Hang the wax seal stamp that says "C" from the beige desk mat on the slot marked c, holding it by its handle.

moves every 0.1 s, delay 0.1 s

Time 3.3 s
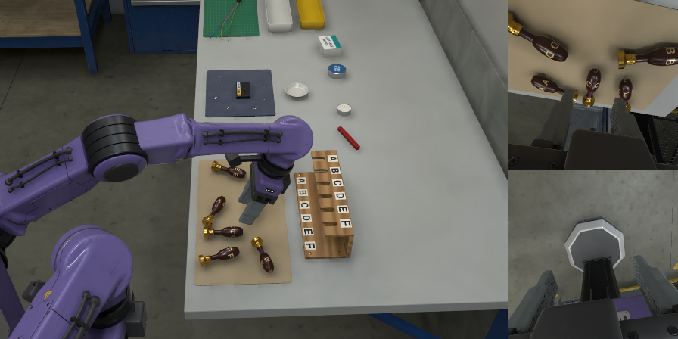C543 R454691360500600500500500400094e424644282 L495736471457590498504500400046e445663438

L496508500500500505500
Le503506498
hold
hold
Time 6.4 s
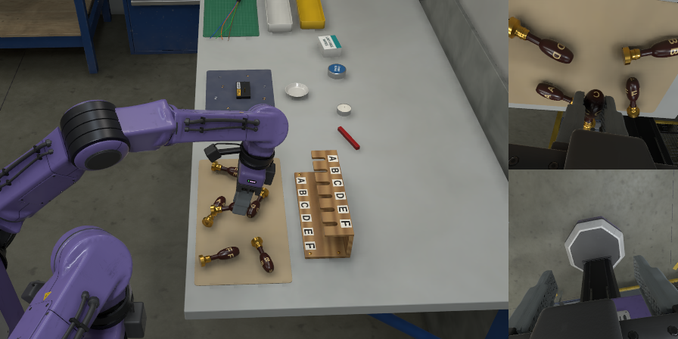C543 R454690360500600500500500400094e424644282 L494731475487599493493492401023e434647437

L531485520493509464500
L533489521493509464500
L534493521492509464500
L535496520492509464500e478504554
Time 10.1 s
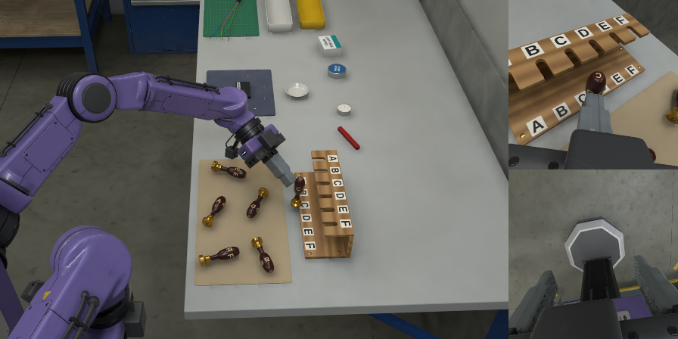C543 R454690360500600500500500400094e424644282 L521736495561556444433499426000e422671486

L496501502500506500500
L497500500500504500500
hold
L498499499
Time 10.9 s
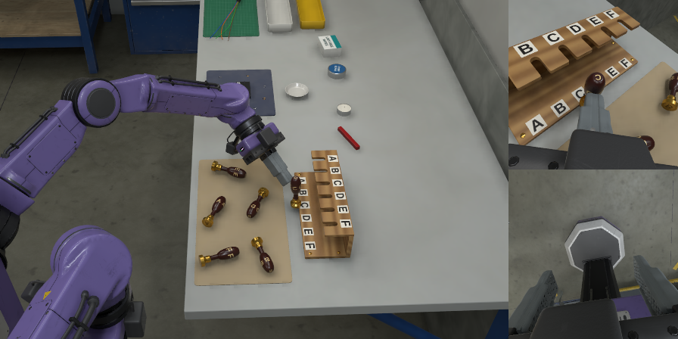C543 R454690360500600500500500400094e424644282 L519736496558556440428499430000e422674487

hold
hold
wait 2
L502500498
L504499496
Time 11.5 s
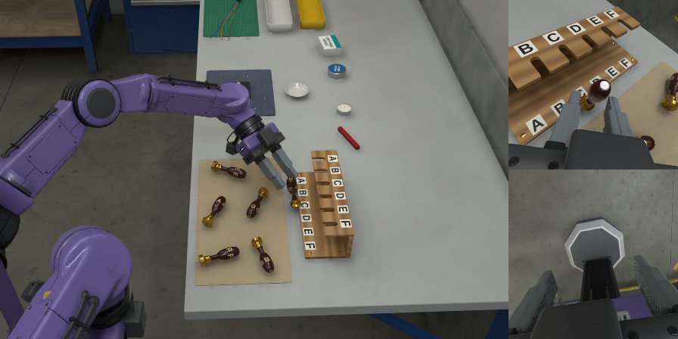C543 R454690360500600500500500400094e424644282 L520736496558556440428499430031e422674486

L508499494
L510499492
L511500492
L511500492
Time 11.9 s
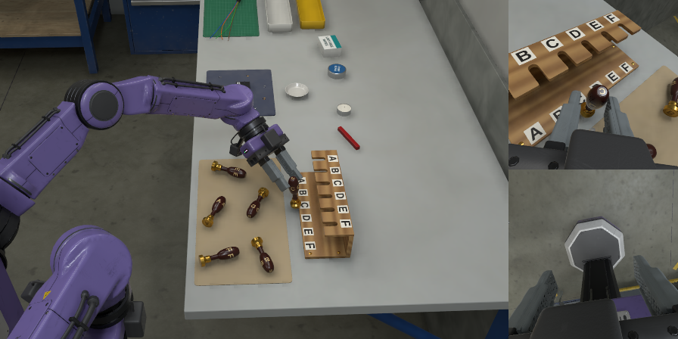C543 R454690360500600500500500400094e424644282 L523736493557556440428499430031e425674485

L509500495
L506500496
L503500498
hold
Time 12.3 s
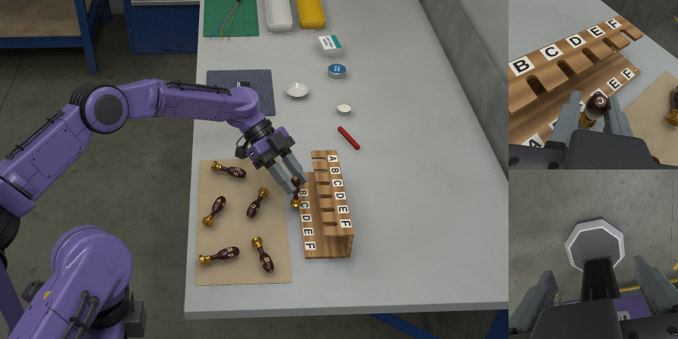C543 R454690360500600500500500400094e424644282 L525736492558556440428499430031e426675484

hold
L500499500500500500469
hold
hold
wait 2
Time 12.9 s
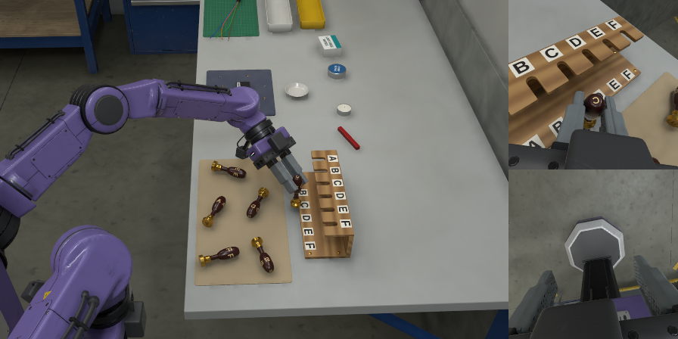C543 R454690360500600500500500400094e424644282 L525736492558556440428499430022e426675484

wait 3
L501498500
L503495500
L506490499
L508485499
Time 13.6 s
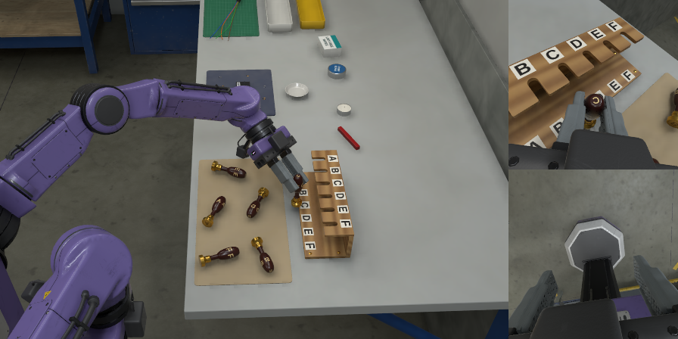C543 R454690360500600500500500400094e424644282 L526735492558556440428499430022e427675483

L509482498
L510482498
L508486499
L506490499
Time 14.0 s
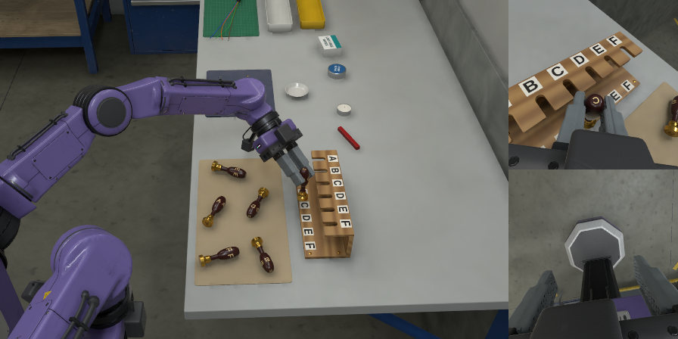C543 R454690360500600500500500400094e424644282 L530729491557556440428499430022e429675482

hold
hold
L500499500
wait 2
L500500500500497500500
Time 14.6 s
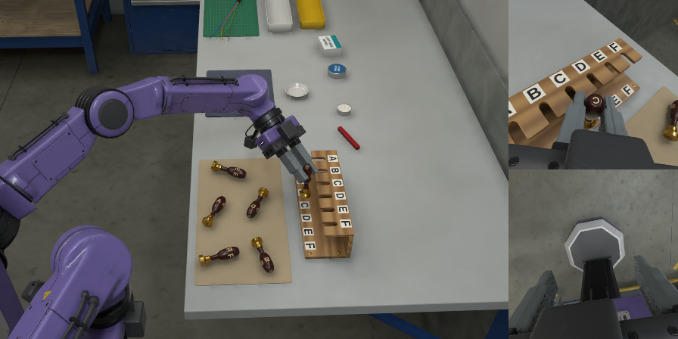C543 R454690360500600500500500400094e424644282 L530727491558556440428499430022e429675481

L501500500500494500500
L502500500500489500500
L503499500501485500500e489474496
L504499500501481500500
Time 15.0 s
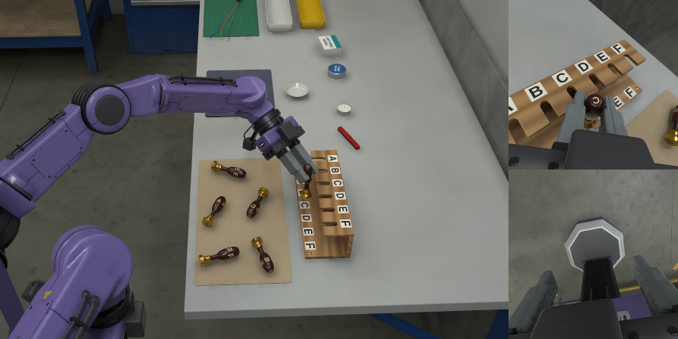C543 R454690360500600500500500400094e424644282 L531728491563556445435499424022e426670481

L504499501501481500500
L506499502501483500500
L508499502501488501500
L511500502501493501500
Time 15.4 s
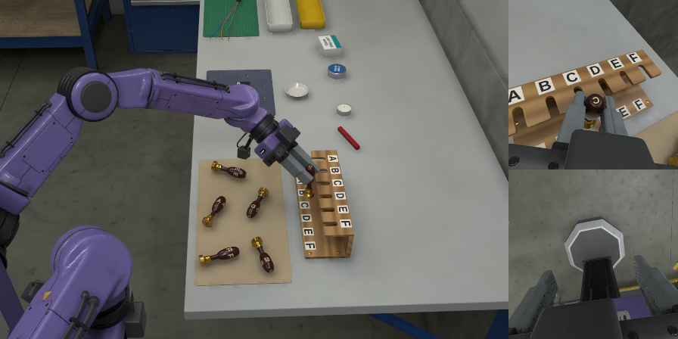C543 R454690360500600500500500400094e424644282 L533727491573556461453500412022e424662479

L513500501
L515500500
L515500500
L514501500
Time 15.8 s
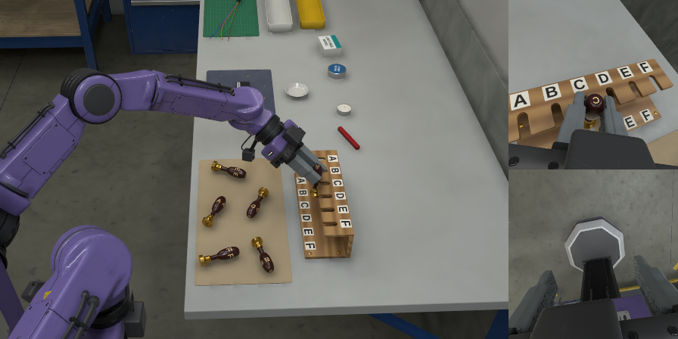C543 R454690360500600500500500400094e424644282 L537728492574557464456500410022e428665477

L512503500
L507504500
L504504500
hold
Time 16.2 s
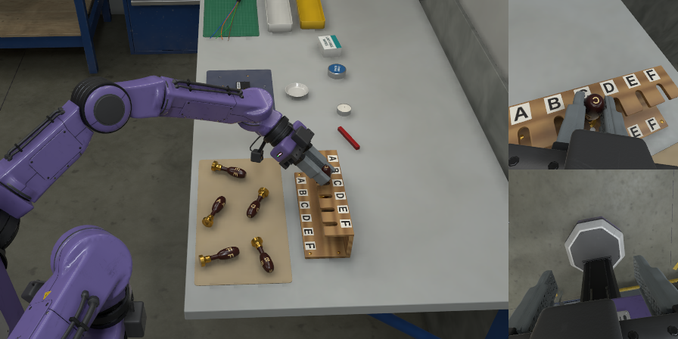C543 R454690360500600500500500400094e424644282 L541729492574557464456500410022e430668476

hold
hold
L499501500500500500524
hold
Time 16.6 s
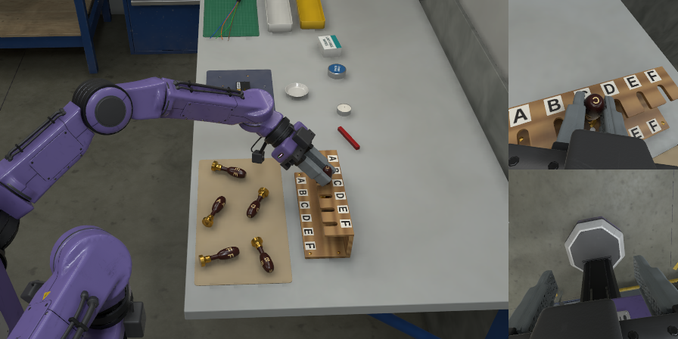C543 R454690360500600500500500400094e424644282 L542729492574557464456500410024e430668476

hold
hold
L500499500
L497496501
L492492504
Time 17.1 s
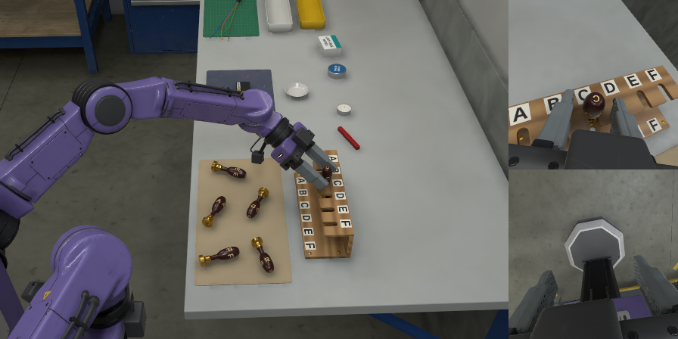C543 R454690360500600500500500400094e424644282 L541729492574557464456500410046e430668477

L483483508
L477472511
L473463512e476473502
L474457511
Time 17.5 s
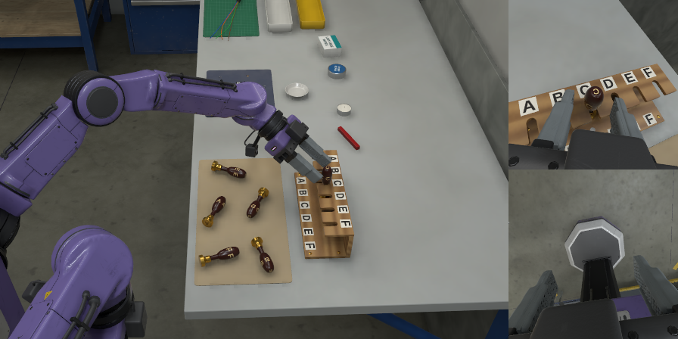C543 R454691360500600500500500400094e424644282 L536723495574557464456500410046e423661478

L476456510
L480458509
L485467507
L490477505
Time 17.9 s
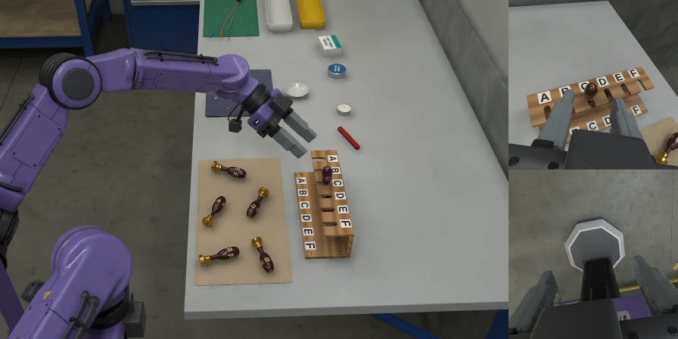C543 R454690360500600500500500400094e424644282 L527708498574557464456501410046e416653478

L495488503
hold
hold
hold
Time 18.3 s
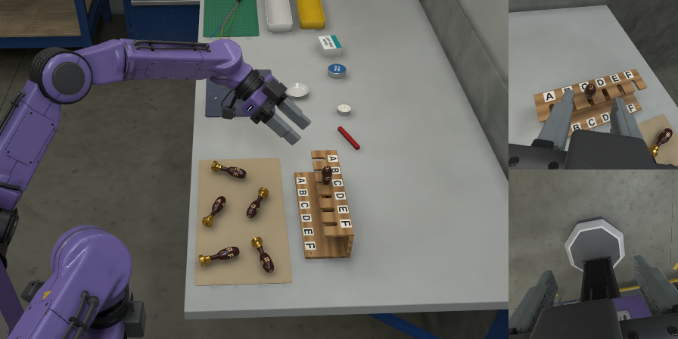C543 R454690360500600500500500400094e424644282 L525703500574557464456500410046e415652478

L500499499
hold
hold
hold
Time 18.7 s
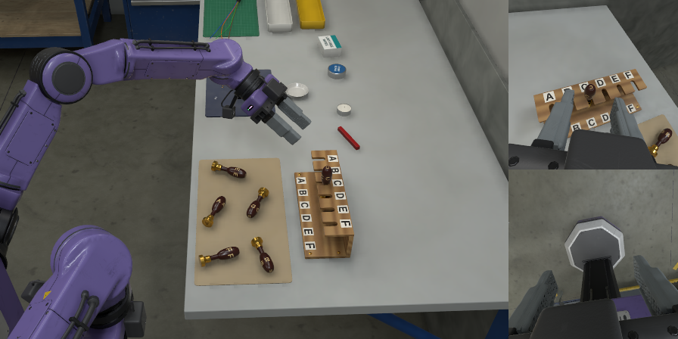C543 R454690360500600500500500400094e424644282 L526703499574557464456500410046e415652478

L500500500
hold
hold
hold
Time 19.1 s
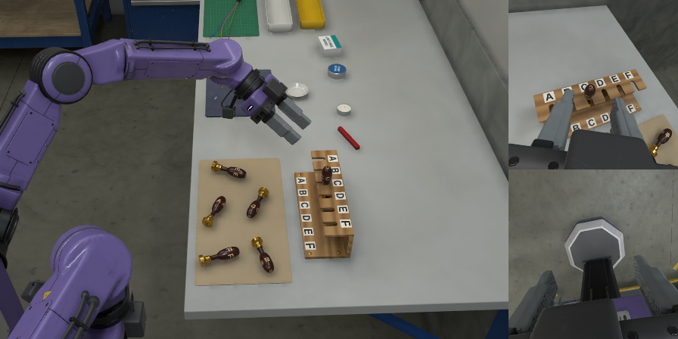C543 R454690360500600500500500400094e424644282 L526703499574557464456500410046e415652478

done
